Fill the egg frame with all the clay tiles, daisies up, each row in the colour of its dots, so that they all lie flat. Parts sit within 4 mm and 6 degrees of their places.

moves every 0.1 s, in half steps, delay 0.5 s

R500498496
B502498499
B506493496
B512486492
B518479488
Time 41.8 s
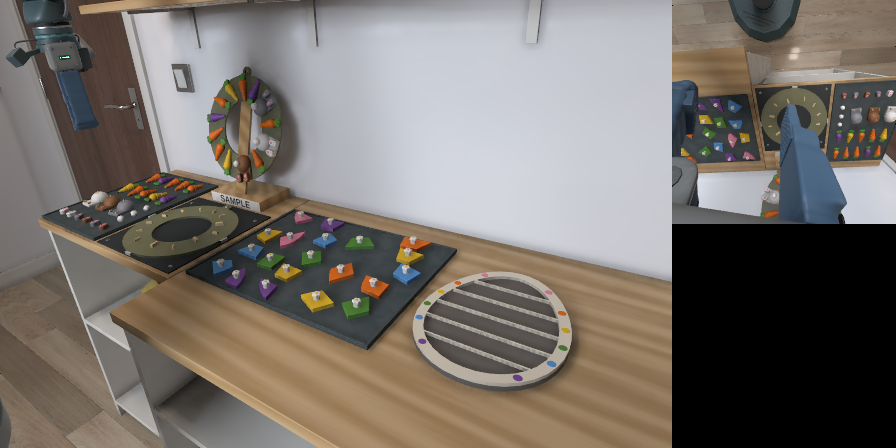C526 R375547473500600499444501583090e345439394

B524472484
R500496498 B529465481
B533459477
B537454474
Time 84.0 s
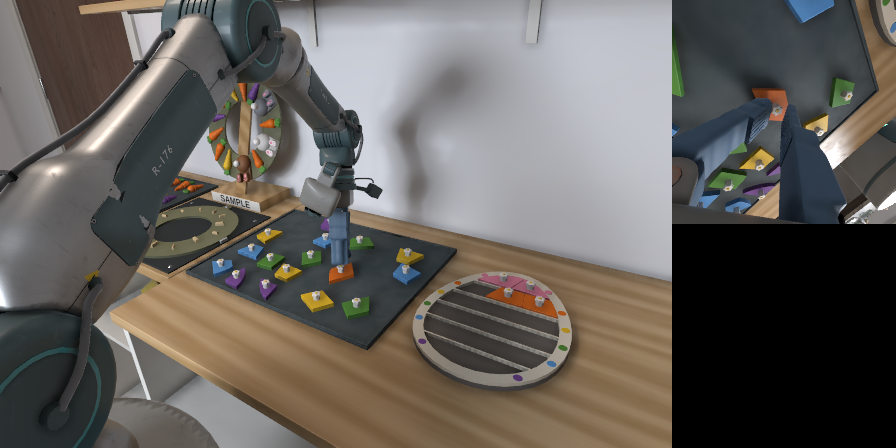C526 R496616446496594465489465407017e469505393

R497524490
R497514494
R498504498
R498498498502500500492
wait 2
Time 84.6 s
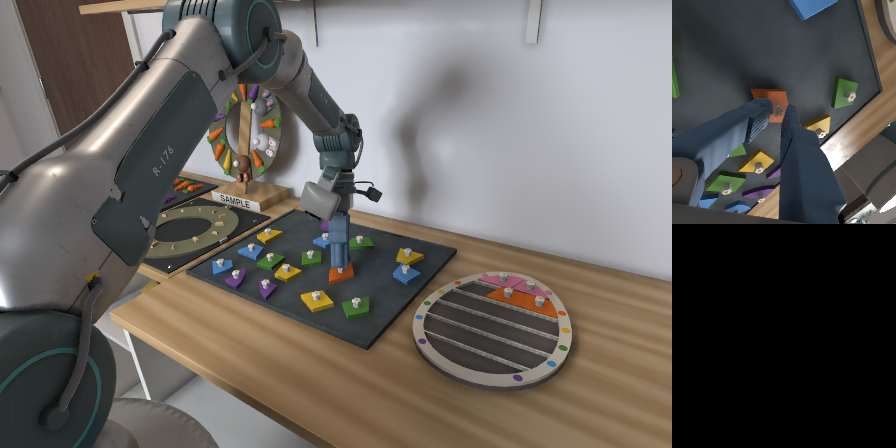C526 R496618445495594465489465407017e469505393

hold
R500494498
R500478498500500500495
R504460496500500500504
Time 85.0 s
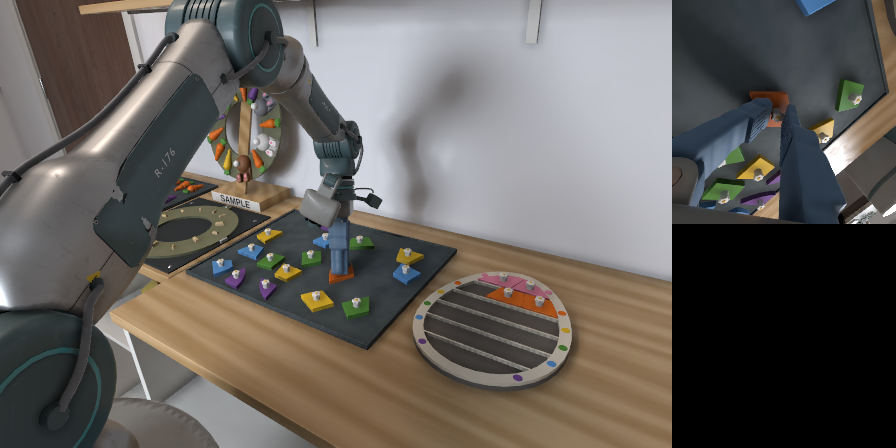C526 R495620445495594466489465407017e469506393

R519454488500510500500
R542462480500522502500
R574468472502536504500
R595474464504548504500
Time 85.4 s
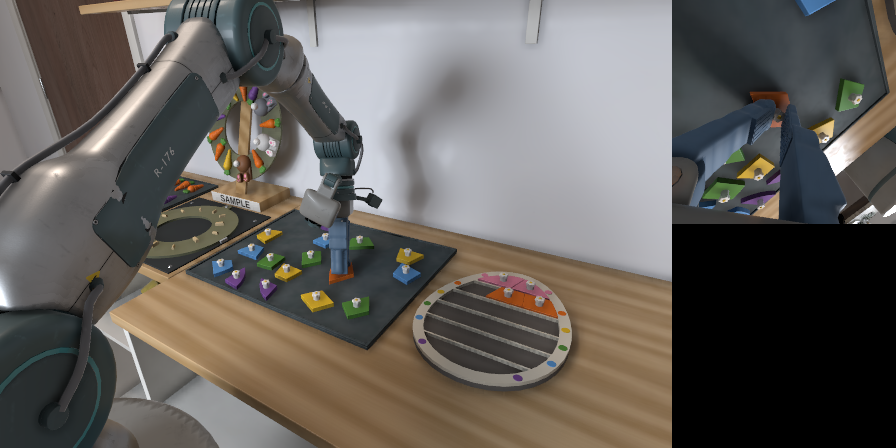C526 R495620445495594466489466407013e470506393

R604482459504554504500
R605488461506554503500
R605492461506552503500
R607492461506552503500
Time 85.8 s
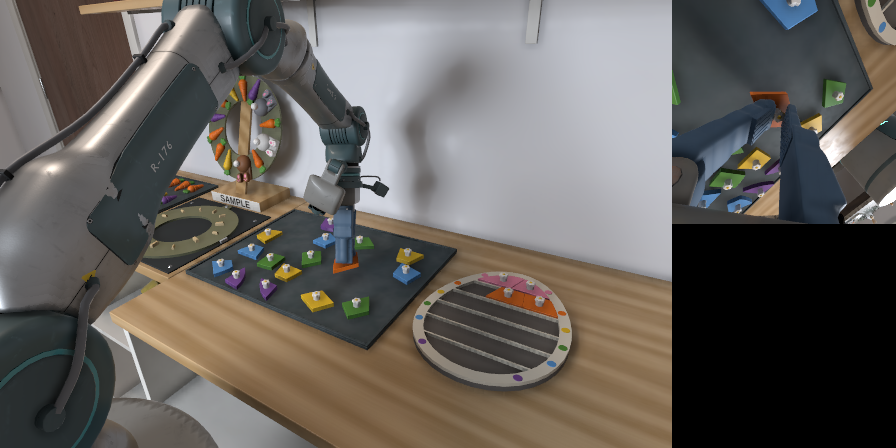C526 R500613443493594466482466408013e472502390

R607496461506554501500
R605500463506552501500
R593506466506546499500
R580512472504540500500
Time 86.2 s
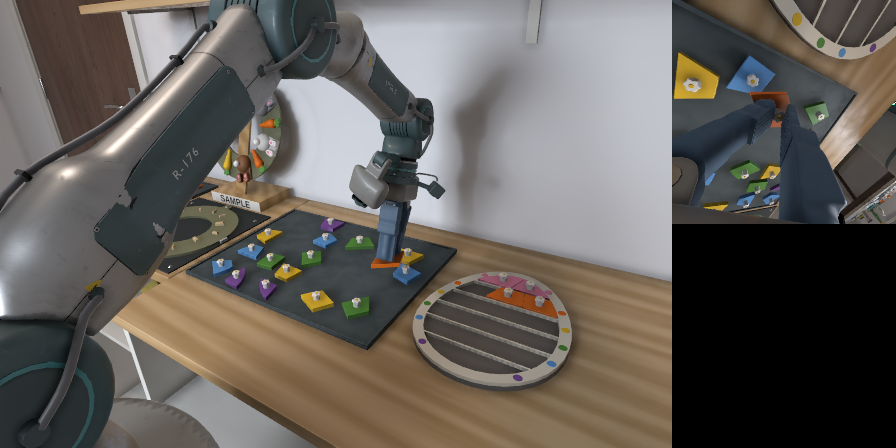C526 R520609437479594474452467419013e486503383

R554514480504528500500
R533514487502516500500
R513508493502508498500
hold
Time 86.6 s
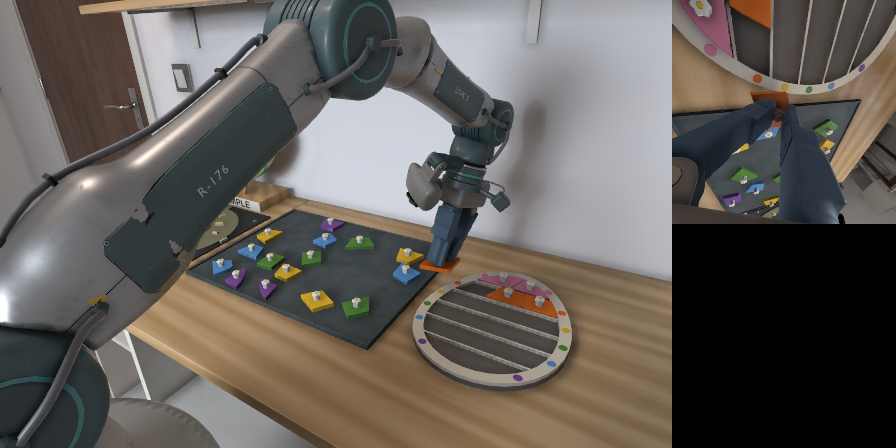C526 R542609430470595488426469441013e501509375

hold
hold
hold
R498512498
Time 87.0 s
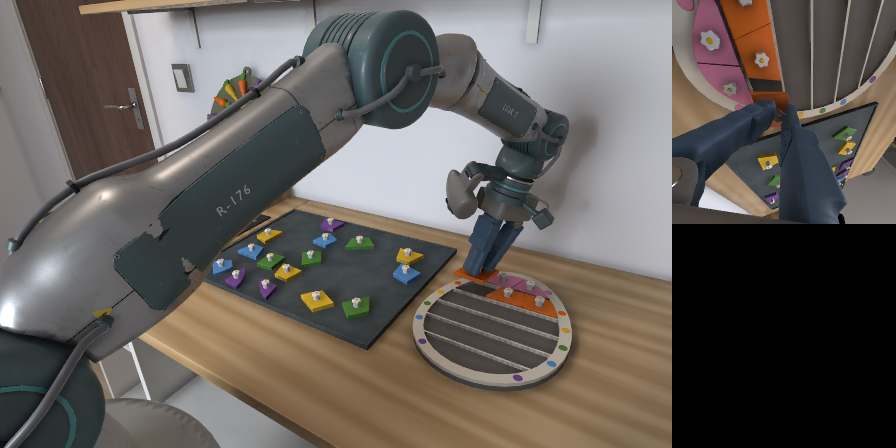C526 R555612426467595497415469457013e508514370

R498524498500502500500
R498524498
R500514498
R500504496
R501500494498500498500
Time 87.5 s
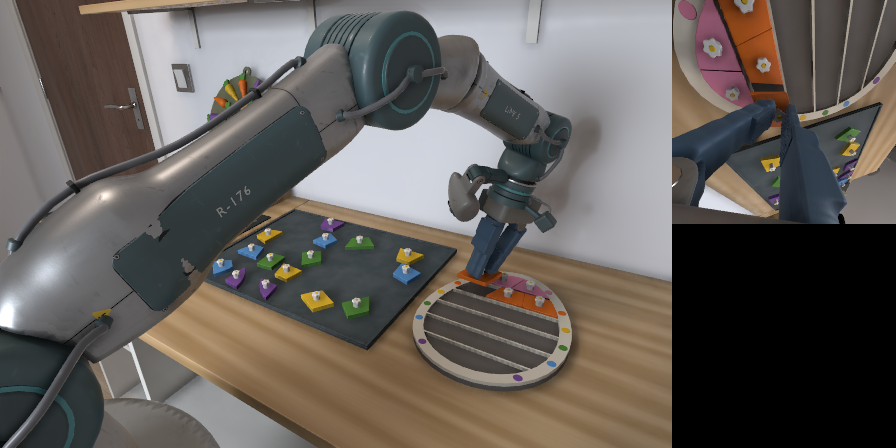C526 R556613425468595498414470458013e509514370

R501500494495500494500
R498504498493500491500
R496502496
R494500497496500496500
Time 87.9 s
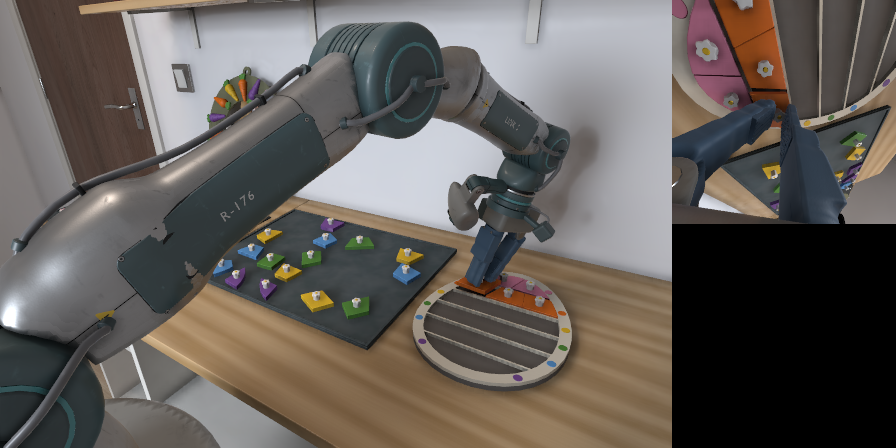C526 R556617426468595498414470459013e509517371

R495500494489500507500
R496504498481500514500
R498506500485500512500
R496502500492500505510
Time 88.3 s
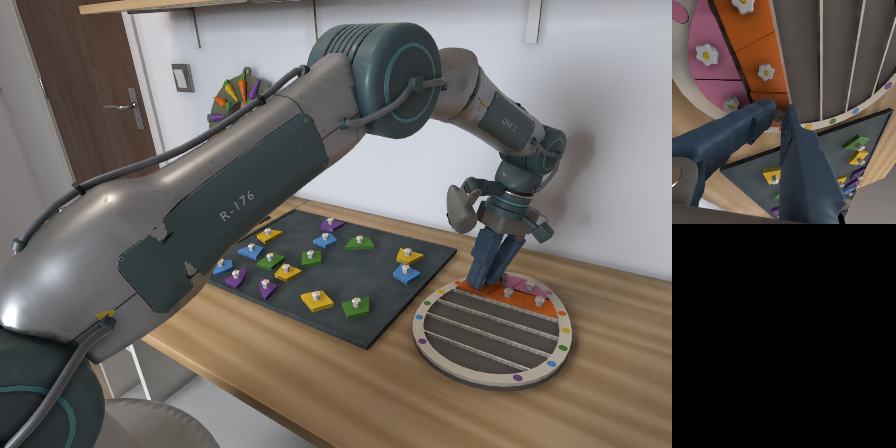C526 R556619425471596495413472460013e509516371

R494498499498500502504
R496496498
hold
hold
